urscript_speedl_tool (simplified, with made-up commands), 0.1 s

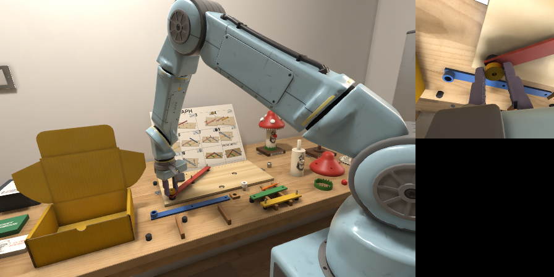R -150 356 599, -1 100 0, 64 0 77, 26. Base. Camera 403, -1 29 96, 100 5 0

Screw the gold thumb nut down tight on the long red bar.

speedl(in_tool([0.030, 0.004, 0.000, 0.00, 0.02, 2.19]), a=5)
rq_move(184)
set_base([0.000, 0.000, 0.00])
